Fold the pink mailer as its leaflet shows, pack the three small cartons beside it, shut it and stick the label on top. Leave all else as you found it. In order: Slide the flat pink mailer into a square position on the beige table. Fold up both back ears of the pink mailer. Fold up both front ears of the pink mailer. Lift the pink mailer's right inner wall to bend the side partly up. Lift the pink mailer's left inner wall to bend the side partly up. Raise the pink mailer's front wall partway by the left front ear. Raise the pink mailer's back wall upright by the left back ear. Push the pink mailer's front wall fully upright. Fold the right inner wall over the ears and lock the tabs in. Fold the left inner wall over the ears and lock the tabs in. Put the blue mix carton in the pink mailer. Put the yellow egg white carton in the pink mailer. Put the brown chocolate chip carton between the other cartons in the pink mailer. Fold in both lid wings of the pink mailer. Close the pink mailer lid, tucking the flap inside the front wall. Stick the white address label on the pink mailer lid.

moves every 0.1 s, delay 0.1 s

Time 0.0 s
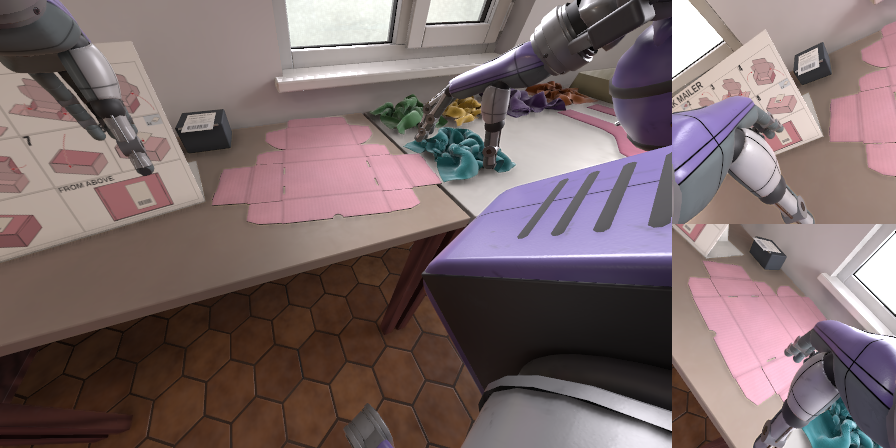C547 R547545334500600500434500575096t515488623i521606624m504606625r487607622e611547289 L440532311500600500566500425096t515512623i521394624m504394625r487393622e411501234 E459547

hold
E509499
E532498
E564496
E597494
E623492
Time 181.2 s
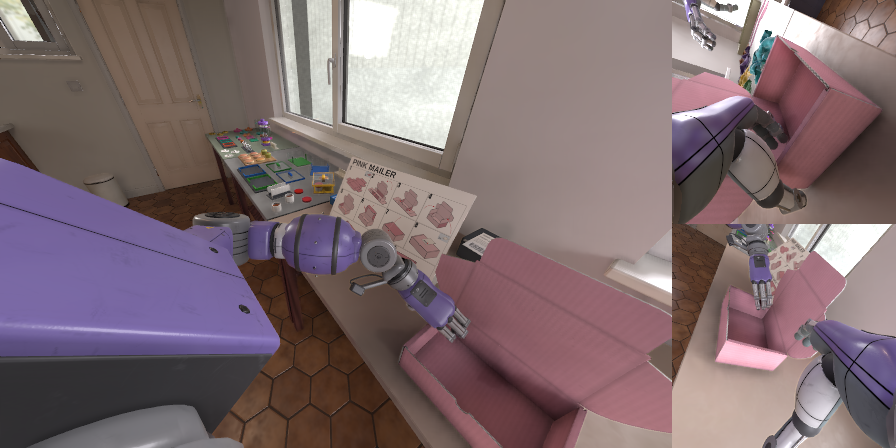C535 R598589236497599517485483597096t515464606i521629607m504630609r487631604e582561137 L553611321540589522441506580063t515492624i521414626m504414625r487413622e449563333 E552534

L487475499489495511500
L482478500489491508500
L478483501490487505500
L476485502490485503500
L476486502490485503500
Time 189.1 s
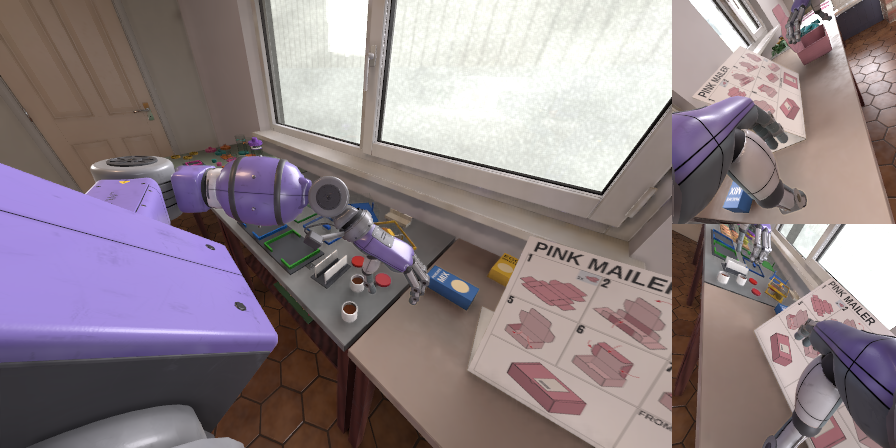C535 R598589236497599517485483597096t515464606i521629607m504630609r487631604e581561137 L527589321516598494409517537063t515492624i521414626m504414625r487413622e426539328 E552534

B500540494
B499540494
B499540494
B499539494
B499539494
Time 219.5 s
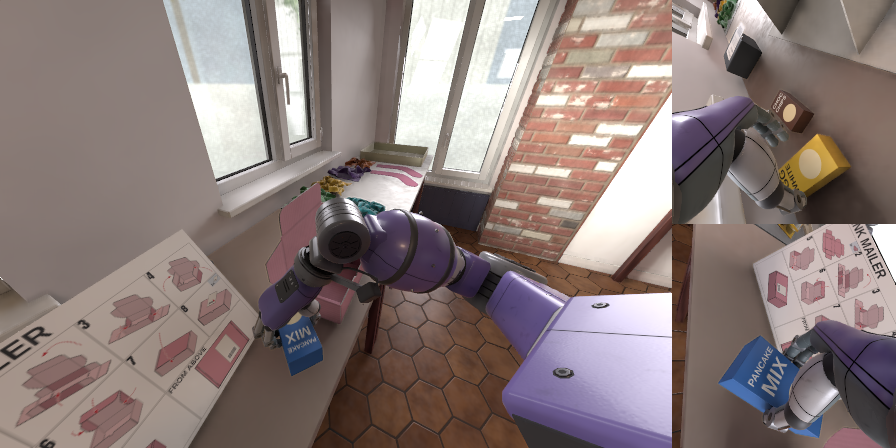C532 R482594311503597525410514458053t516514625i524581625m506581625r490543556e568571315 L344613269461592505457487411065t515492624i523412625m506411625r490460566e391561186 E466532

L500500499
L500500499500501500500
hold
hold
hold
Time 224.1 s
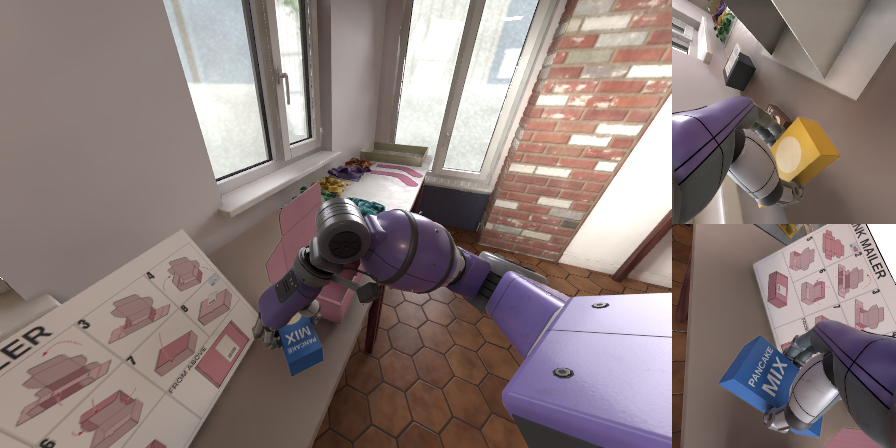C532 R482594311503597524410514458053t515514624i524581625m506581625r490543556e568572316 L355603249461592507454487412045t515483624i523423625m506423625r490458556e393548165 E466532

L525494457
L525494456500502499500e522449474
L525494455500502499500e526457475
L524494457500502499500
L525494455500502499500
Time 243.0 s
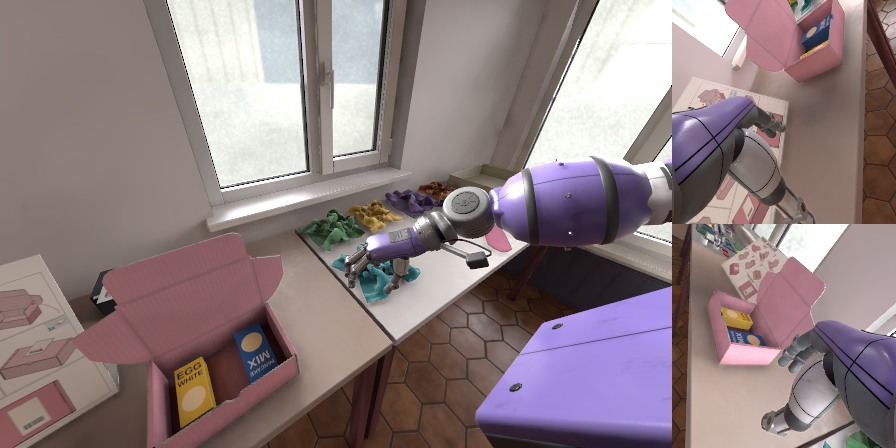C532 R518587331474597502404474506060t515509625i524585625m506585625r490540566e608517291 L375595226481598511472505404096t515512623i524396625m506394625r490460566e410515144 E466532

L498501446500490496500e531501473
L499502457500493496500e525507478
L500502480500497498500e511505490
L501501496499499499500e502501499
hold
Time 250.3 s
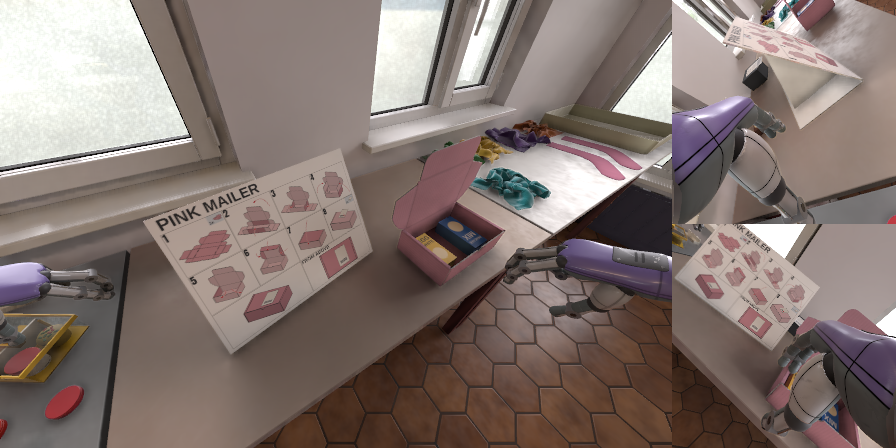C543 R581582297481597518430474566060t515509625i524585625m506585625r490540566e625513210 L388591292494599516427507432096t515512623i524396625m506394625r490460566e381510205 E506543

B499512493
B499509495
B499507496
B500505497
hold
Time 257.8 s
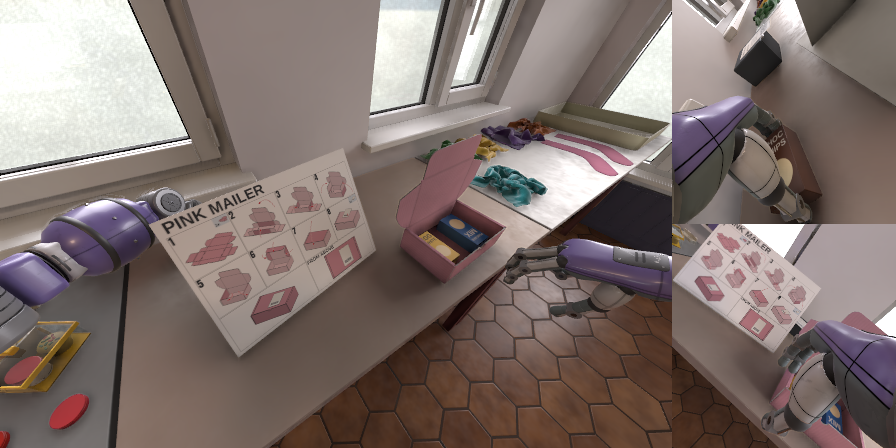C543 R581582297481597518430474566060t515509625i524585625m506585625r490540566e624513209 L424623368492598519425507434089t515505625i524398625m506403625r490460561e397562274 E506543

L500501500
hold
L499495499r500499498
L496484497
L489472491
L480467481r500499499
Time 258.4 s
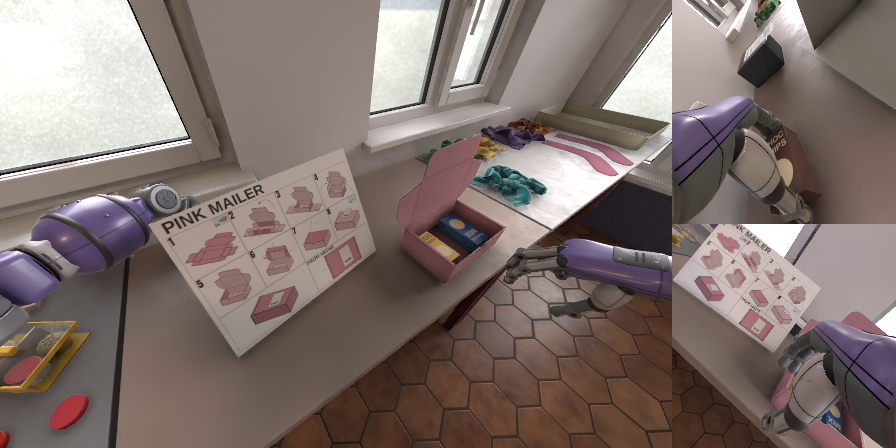C543 R581582297481597518430474566060t515509625i524585625m506585625r490540566e624513209 L423618367492598519425507434090t515506625i524399626m506403625r490459557e395561273 E506543

L474466473
L472470469
L470475467
L469479464
L471484462500499499500
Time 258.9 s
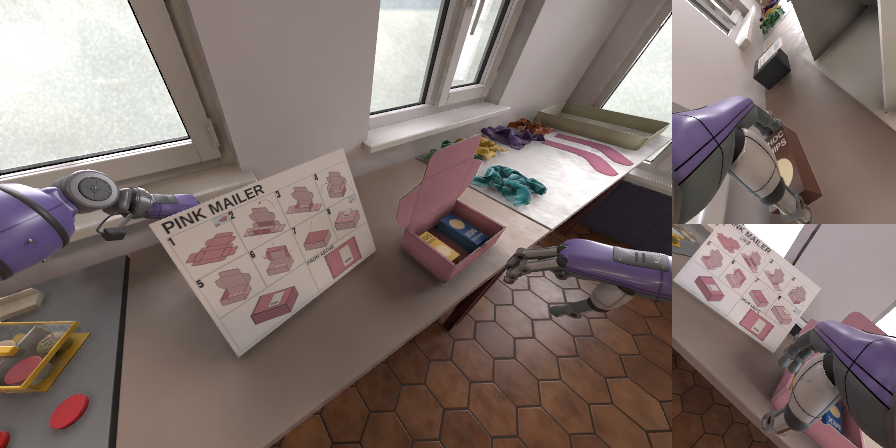C543 R581582297481597518430474566060t515509625i524585625m506585625r490540566e624513209 L407602349492598519425507434090t515506625i524399626m506403625r490458556e380546254 E506543

L472487458499497500500
L476490455499496500500
L481492452500495500500e493453460
L487494452500495499500
L489494449500494499500
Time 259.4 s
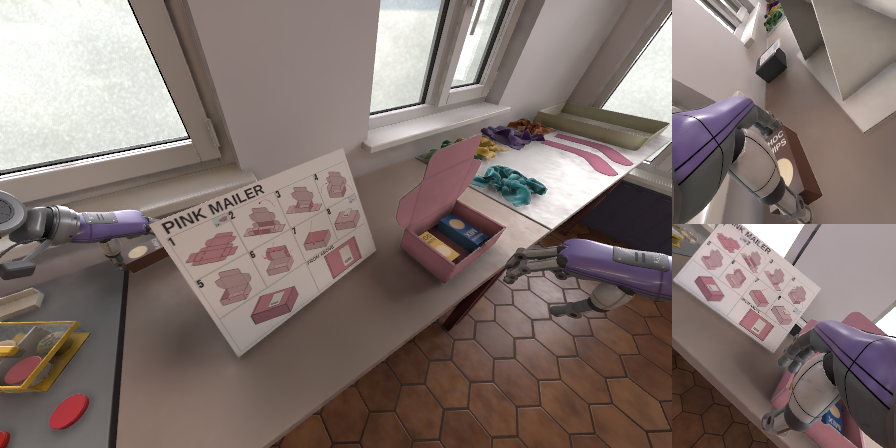C543 R581582297481597518430474566060t515509625i524585625m506585625r490540566e624513209 L396597327491598519430507429090t515506625i524399626m506403625r490458556e375527237 E506543

L492496449499494500500
L494496448499494500500
L496497448499495500500
L496497449499495500500
L497498461499496499500
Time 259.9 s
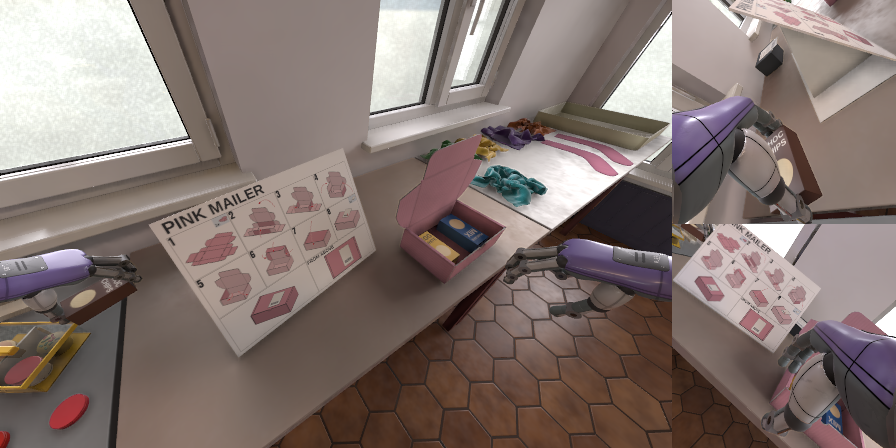C543 R581582297481597518430474566060t515509625i524585625m506585625r490540566e624513209 L392594299489598518438507422090t515506625i524399626m506403625r490458556e379509214 E506543

L499499481500498499500
hold
hold
hold
hold
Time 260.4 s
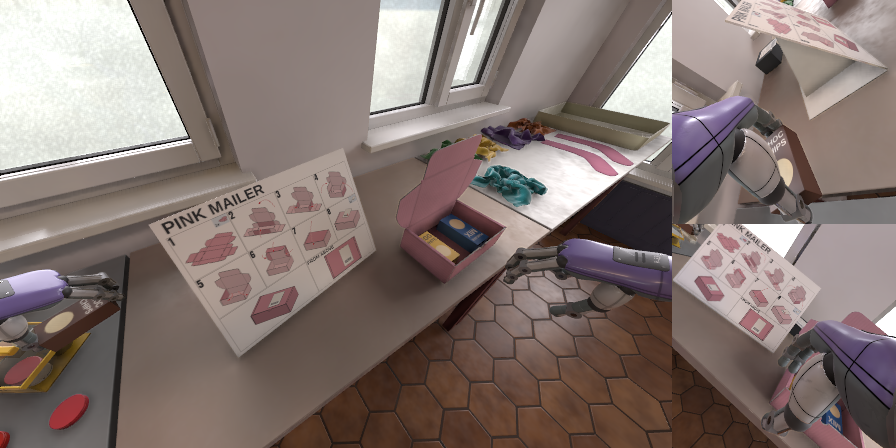C543 R581582297481597518430474566060t515509625i524585625m506585625r490540566e624513209 L392594291489598517440507420090t515506625i524399626m506403625r490458556e382507204 E506543

hold
L499499500
hold
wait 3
B500498501
B500496503
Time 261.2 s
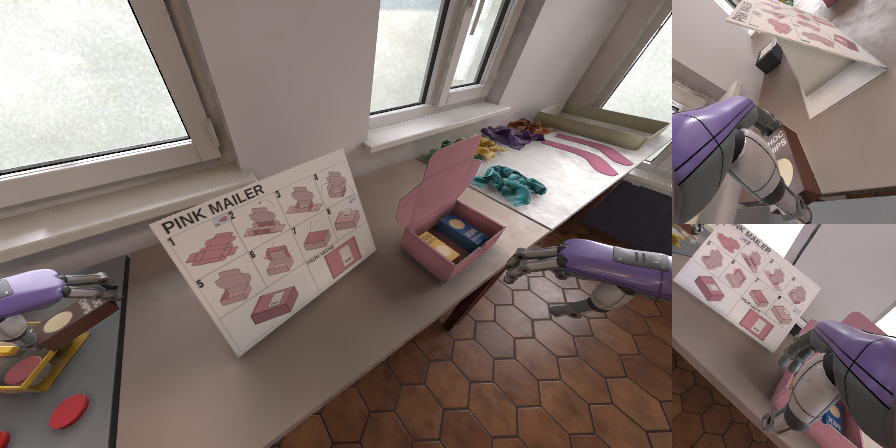C543 R581582297481597518430474566060t515509625i524585625m506585625r490540566e624513209 L392594291489598517440507420090t515506625i524399626m506403625r490458556e382507204 E506543

B500493504
B501491505
B501490506
B501488507
B500486508
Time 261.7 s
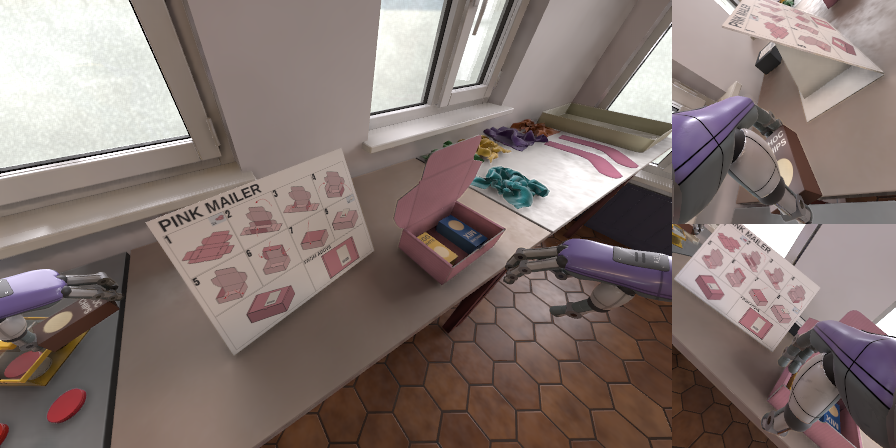C543 R581582297481597518430474566060t515509625i524585625m506585625r490540566e623513209 L392594291489598517440507420090t515506625i524399626m506403625r490458556e381507204 E506543

B501483510
B501481511
B501479512
B501478513
B501476514
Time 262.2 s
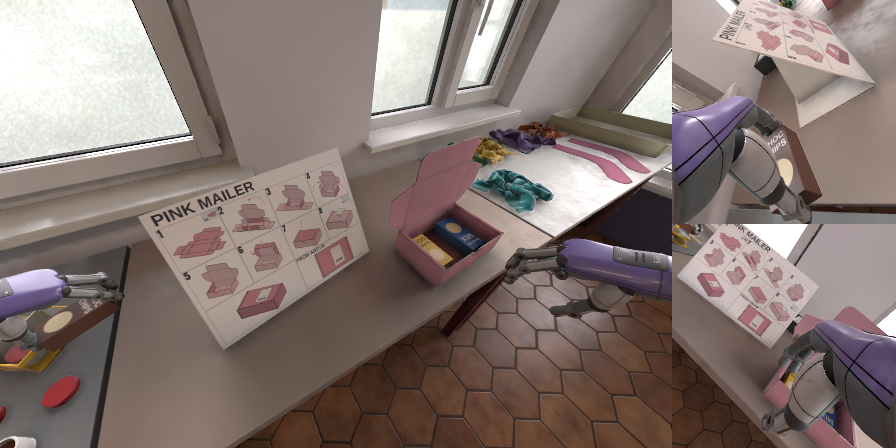C543 R581582297481597518430474566060t515509625i524585625m506585625r490540566e623513208 L392594291489598517440507420090t515506625i524399626m506403625r490458556e381507205 E506543

B502474515
B502473517
B502471518
B502470518
B502468518
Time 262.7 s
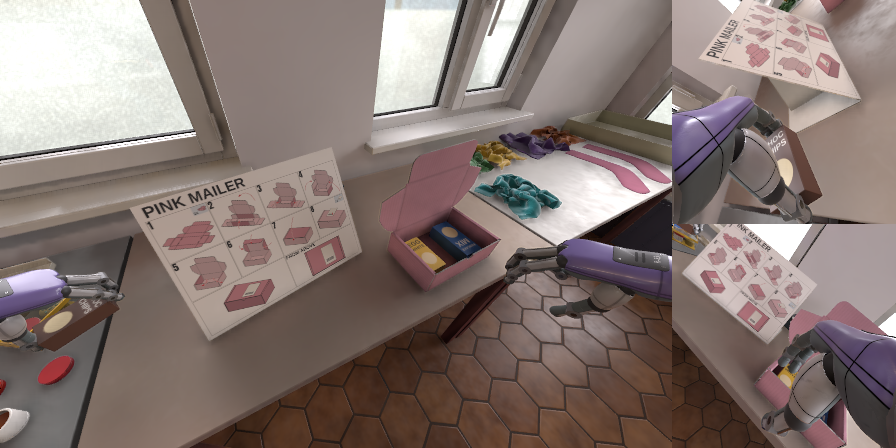C543 R581582297481597518430474566060t515509625i524585625m506585625r490540566e624513209 L392594291489598517440507420090t515506625i524399626m506403625r490458556e382507204 E506543

B502467519
B502466520
B502465521
B502464522
B502462522
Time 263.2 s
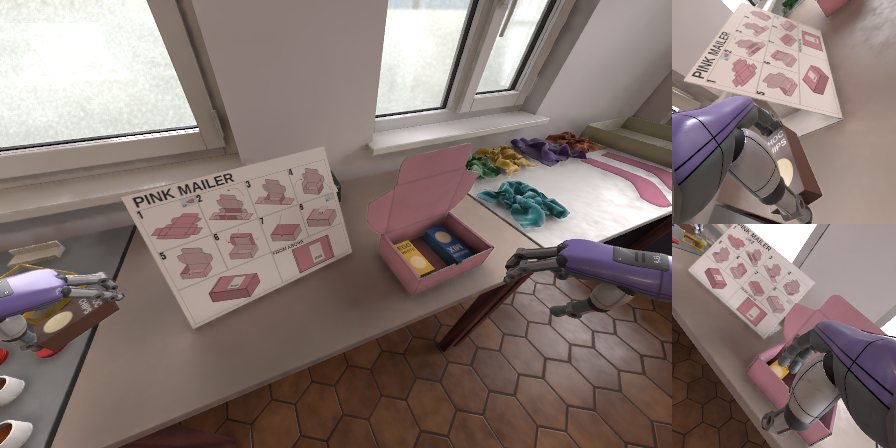C543 R581582297481597518430474566060t515509625i524585625m506585625r490540566e622513208 L392594291489598517440507420090t515506625i524399626m506403625r490458556e380507205 E506543

B503462522
B503461523
B503461523
B503460524
B502460524
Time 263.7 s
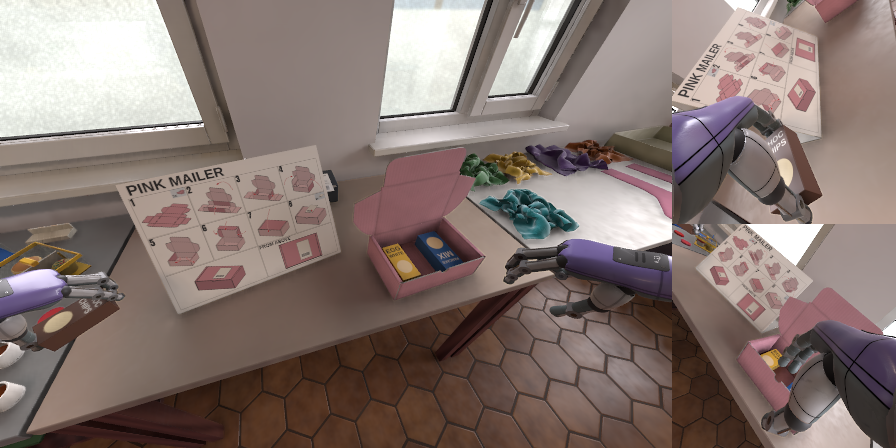C543 R581582297481597518430474566060t515509625i524585625m506585625r490540566e622513208 L392594291489598517440507420090t515506625i524399626m506403625r490458556e380507205 E506543

B502459524
B503460524
Lt500490502i499507502m500507501r500499499 B503460524
B503459524
B503459524
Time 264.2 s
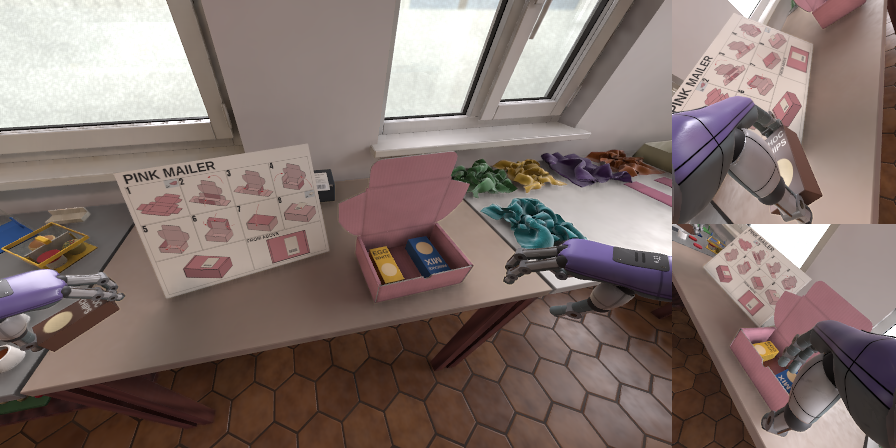C543 R581582297481597518430474566060t515509625i524585625m506585625r490540566e622513208 L392594291489598517440507420090t515506624i524398626m506404626r490457556e380507205 E506543

B503459524
B502460524
B502461523
B502462522
B503462522
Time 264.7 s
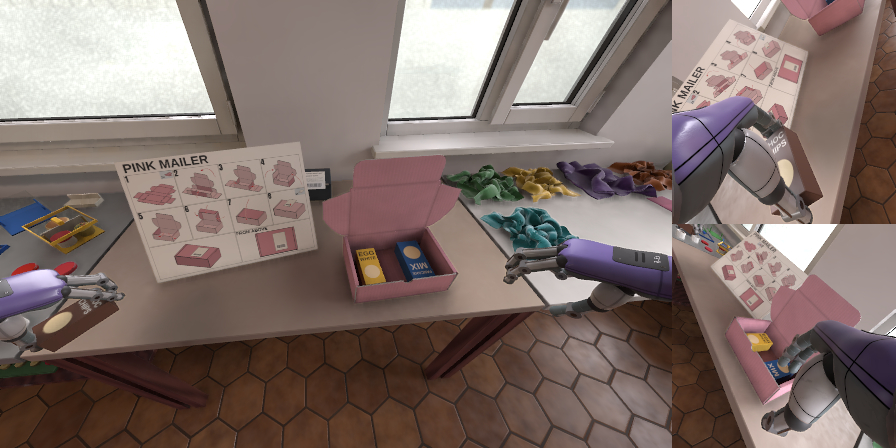C543 R581582297481597518430474566060t515509625i524585625m506585625r490540566e624513209 L392594291489598517440507420091t515507624i524398626m506404626r490457556e382507204 E506543

B503464522
B502465521
B502465521
B502466520
B502467519
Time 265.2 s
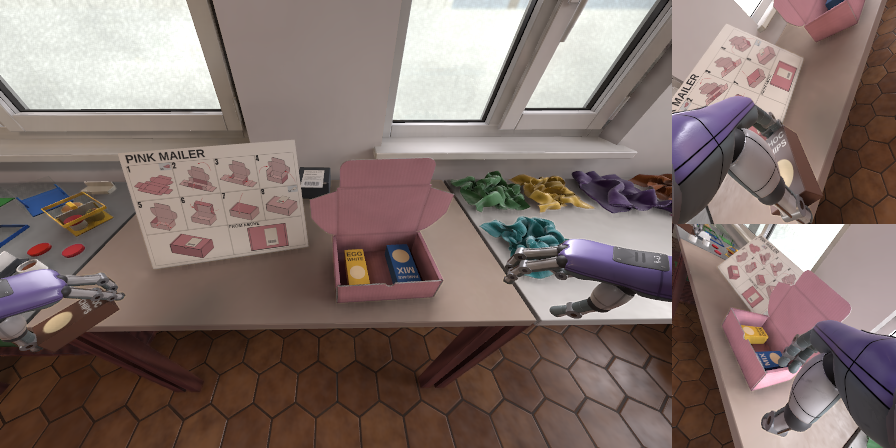C543 R581582297481597518430474566060t515509625i524585625m506585625r490540566e622513208 L392594291489598517440507420091t515507624i524398626m506404626r490457556e380507205 E506543

B502468519
B502470518
B502472516
B502474515
B501476515
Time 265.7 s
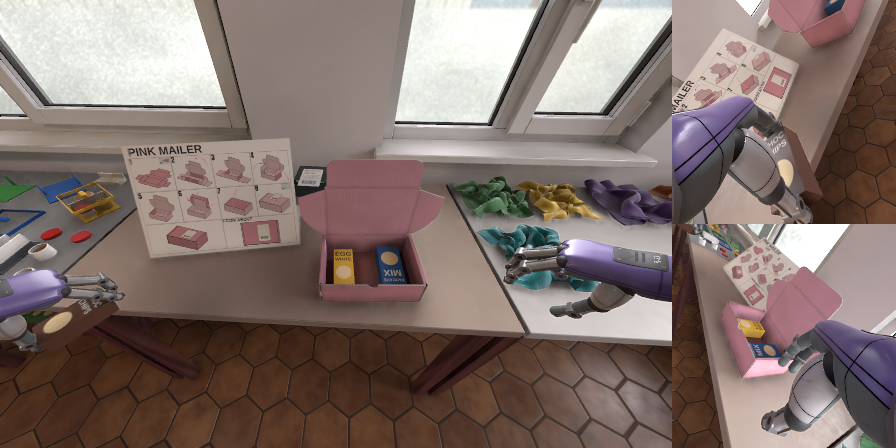C543 R581582297481597518430474566060t515509625i524585625m506585625r490540566e622513208 L392594291489598517440507420091t515507624i524398626m506404626r490457556e380507205 E506543

B501477514
B501479512
B501480511
B501482511
B501484510
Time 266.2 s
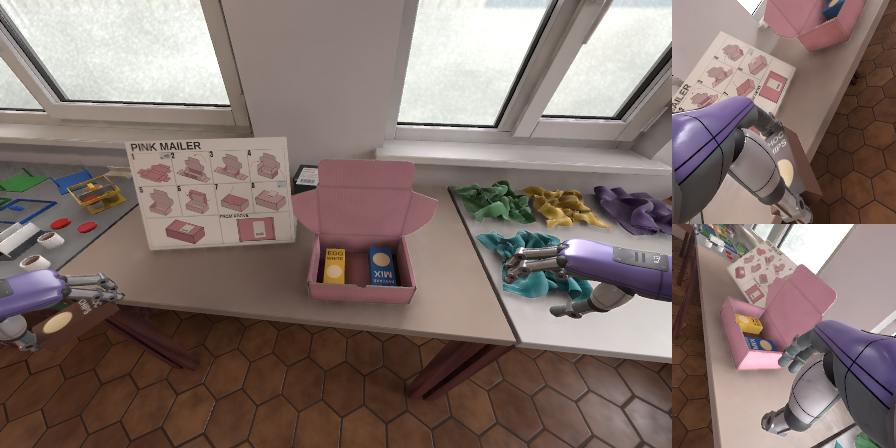C543 R581582297481597518430474566060t515509625i524585625m506585625r490540566e623513209 L392594291489598517440507420091t515507624i524398626m506404626r490457556e381507205 E506543

B501486508
B501489507
B500491506
B500492504
B500494503
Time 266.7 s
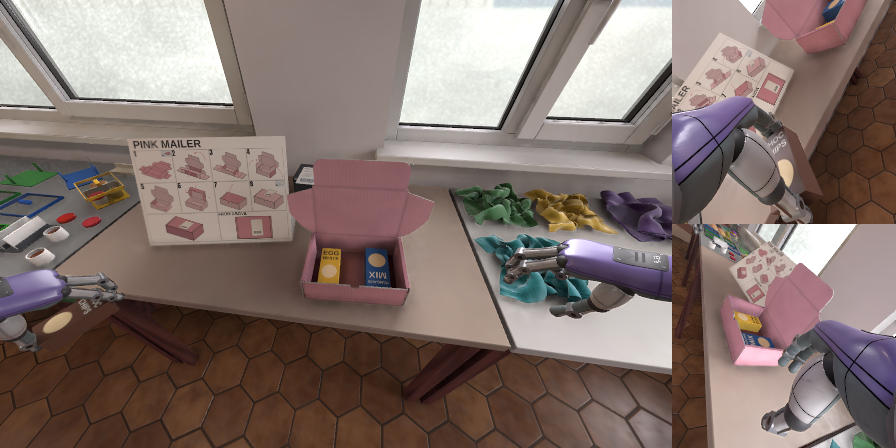C543 R581582297481597518430474566060t515509625i524585625m506585625r490540566e623513209 L392594291489598517440507420091t515507624i524398626m506404626r490457556e381507204 E506543

hold
hold
Lm500505500
hold
hold
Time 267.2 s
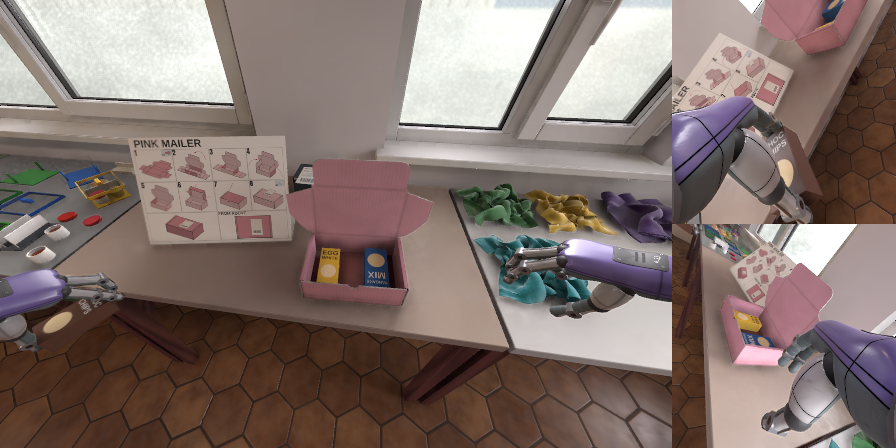C543 R581582297481597518430474566060t515509625i524585625m506585625r490540566e624513209 L392594291489598517440507420091t515507624i524398626m506404626r490457556e382507204 E506543

hold
Le500503498
Le499509494
Le498515491
Le498517490
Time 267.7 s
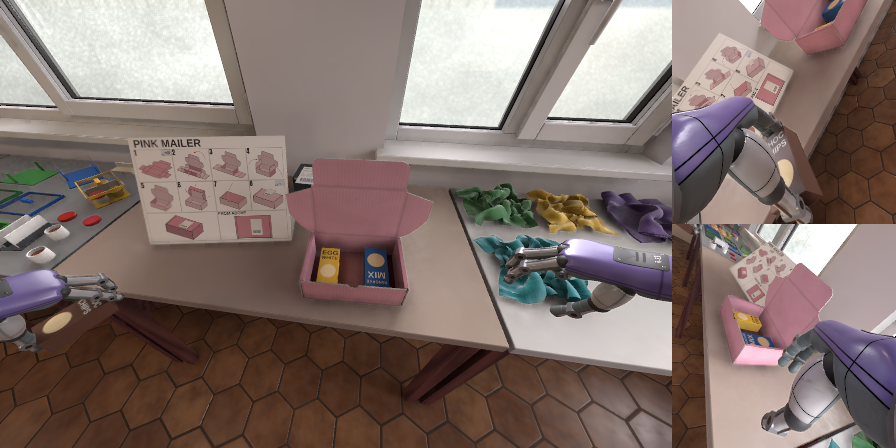C543 R581582297481597518430474566060t515509625i524585625m506585625r490540566e624513209 L392594291489598517440507420091t515507624i524398626m506404626r490457556e382509203 E506543

Le499517491
Le500518490
Le500520491
L501499502e499519494
L510499517e493511512
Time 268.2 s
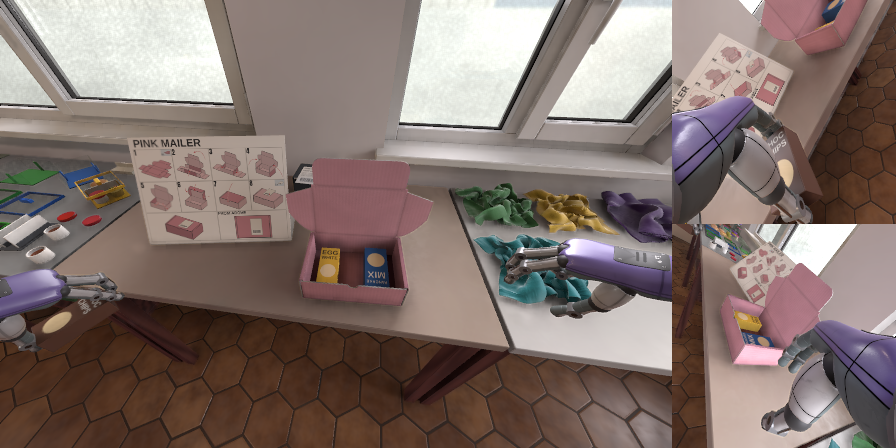C543 R581582297481597518430474566060t515509625i524585625m506585625r490540566e624513209 L392594291489598517440507420091t515507624i524398626m506404626r490457556e381519198 E506543

L521499535e487503535
L527499545e486501546
L529498547e489506550
L530498543500499500500e492512546
L532498541500498500500
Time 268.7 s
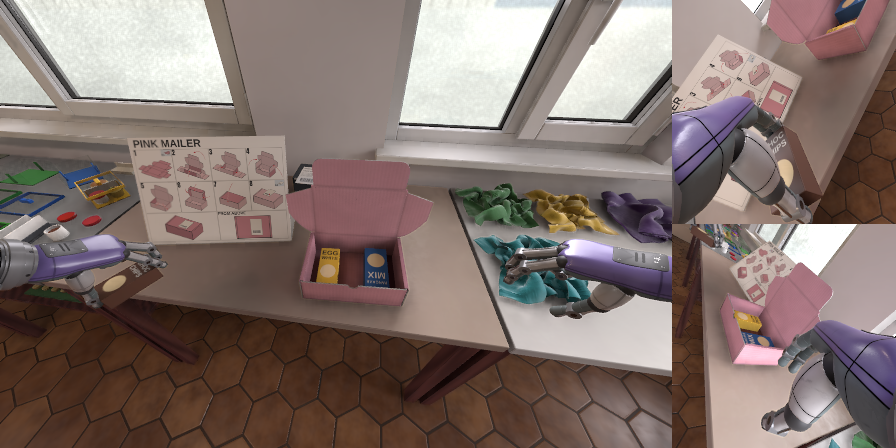C543 R581582297481597518430474566060t515509625i524585625m506585625r490540566e624513209 L404593311489598516440507420091t515507624i524398626m506404626r490457556e376522215 E506543

L535498538501496500500
L540499533501494500500
L545498528501492500500
L548498522501491500500
L551499515500491500500
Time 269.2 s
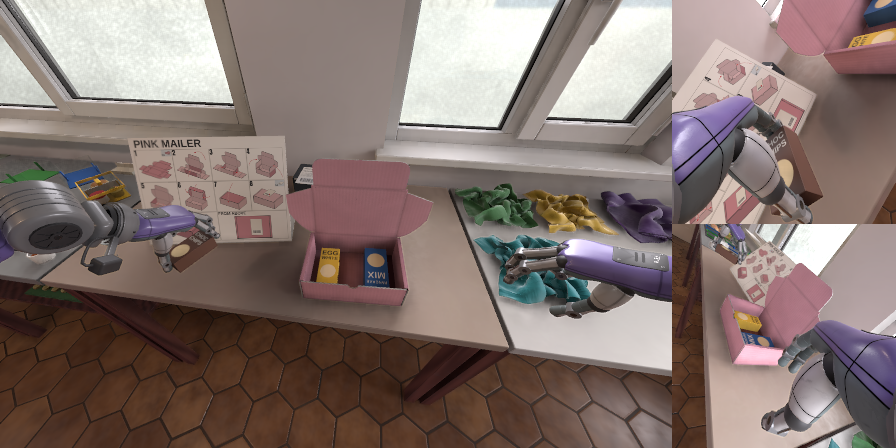C543 R581582297481597518430474566060t515509625i524585625m506585625r490540566e624513209 L425593330487598516449507415091t515507624i524398626m506404626r490457556e375532240 E506543

L551499509500491500500
L552499504501492500500
L553500502501492500500e524516546
L552500502500491500500e530515548
L553500502500491500500e537517549
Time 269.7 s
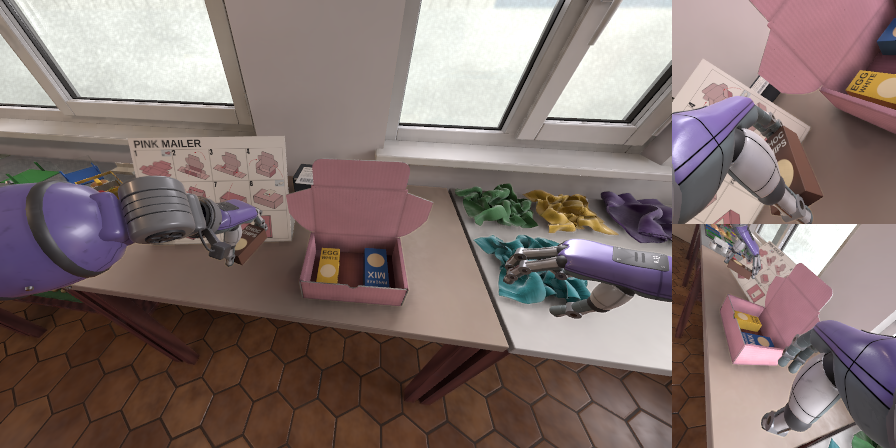C543 R581582297482597518430474566060t515509625i524585625m506585625r490540566e624513209 L453593334485598514463507407091t515507624i524398626m506404626r490457556e384543264 E506543

L554502501500491500500e542518547
L554503501500491500500e548517544
L552504501500492500500e552514539
L553506500500492500500e554510535
L554507499500492500500e558508531
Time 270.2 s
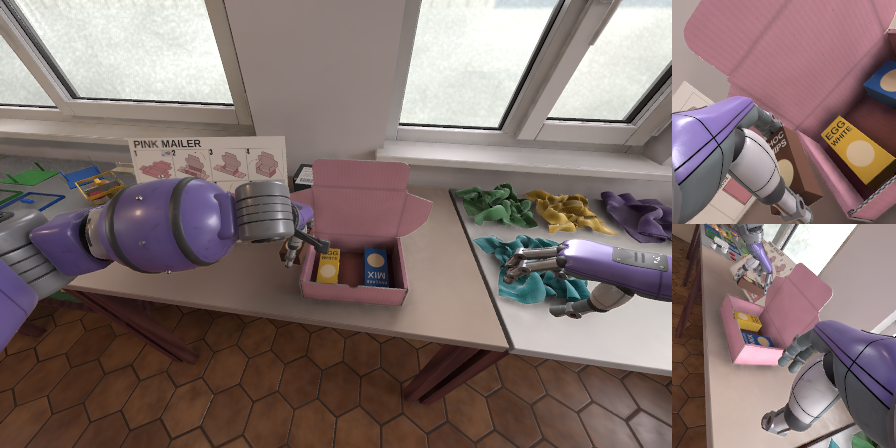C543 R581582297481597518430474566060t515509625i524585625m506585625r490540566e624513209 L482594334483598511479507402091t515507624i524398626m506404626r490457556e407551289 E506543

L553507500500492500500e558508524
L553510499500493500500e558510518
L549509499500496500500e553509511
L532506498500498500500e534506505
L512502499
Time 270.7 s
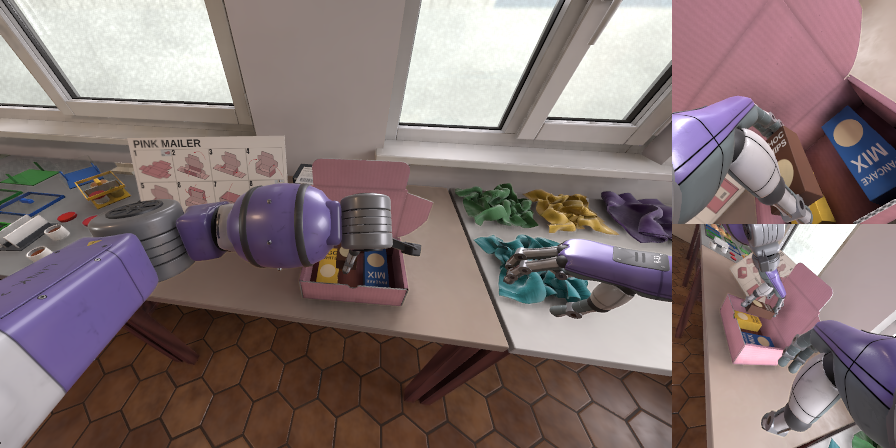C543 R581582297481597518430474566060t515509625i524585625m506585625r490540566e623513209 L510599334481598508491506401091t515507624i524398626m506404626r490457556e441557301 E506543

hold
hold
L499513502
L500527503500501500500
L499534503
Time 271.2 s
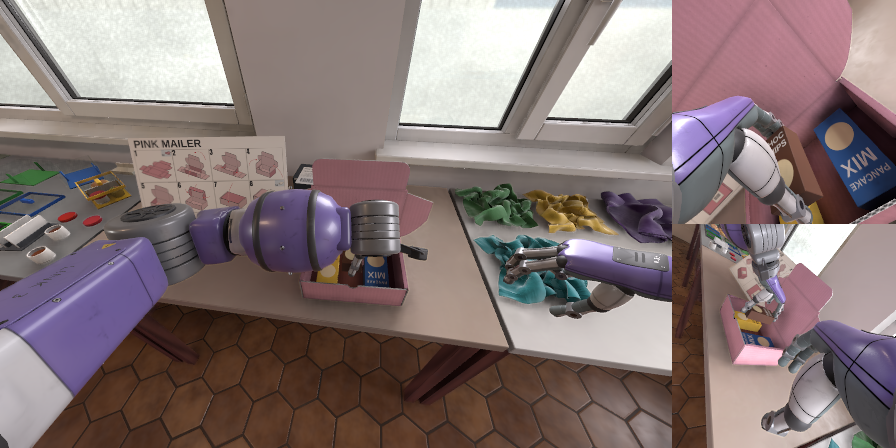C543 R581582297481597518430474566060t515509625i524585625m506585625r490540566e624513209 L510605335481598508491506401091t515507624i524398626m506404626r490457556e441560300 E506543

L499534501e500513495
L500532500
L501527500
L500520500
L500514500
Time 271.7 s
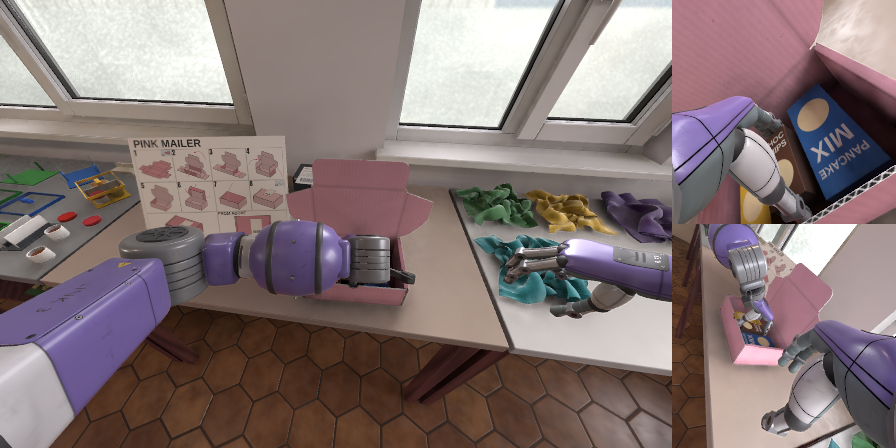C543 R581582297481597518430474566060t515509625i524585625m506585625r490540566e624513209 L510619335481598508490506401091t515507624i524398626m506404626r490457556e441565298 E506543

L500507499
hold
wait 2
L500501500t500494501i500504501m500503500
Lt500499500i500501500m500501500
Lt500501500i500499500m500499500
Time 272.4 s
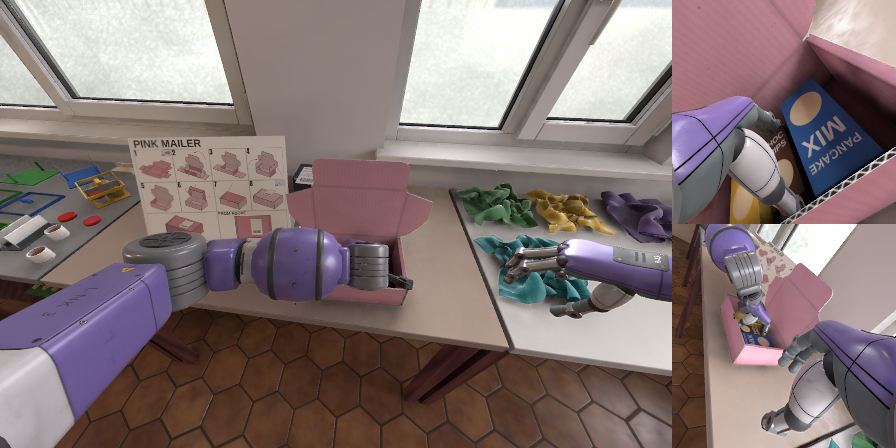C543 R581582297481597518430474566060t515509625i524585625m506585625r490540566e624513209 L510622335482598509490507401091t515507624i524398625m506404626r490457556e442567297 E506543

Lt500502500i500498500m500498500
Lt500502500m500498500
Lm500498500
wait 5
Lt501498501
hold
hold
L500498500
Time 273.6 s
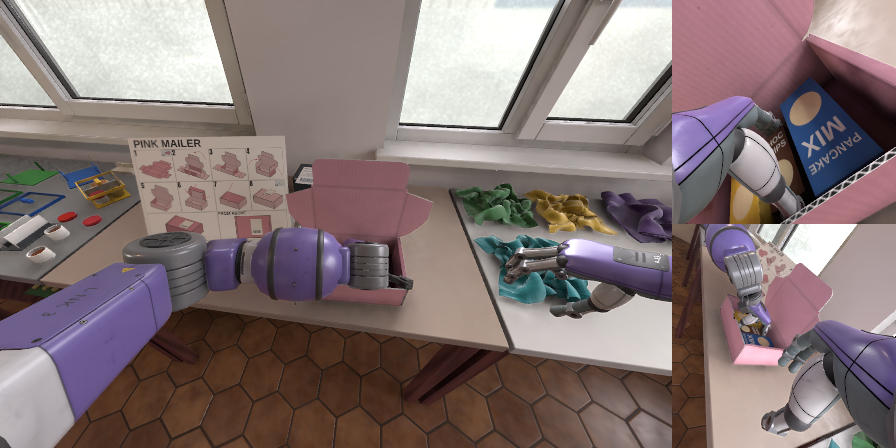C543 R581582297481597518430474566060t515509625i524585625m506585625r490540566e624513209 L510622335482598508490507401096t514512623i523396625m506400626r490457556e442567297 E506543

L500492500t501496501
L500482501
L500472501e498485506
L500465500t500499501m500497500r500501502e499481508
L500458500t500501500m500496500r500502506e499480508
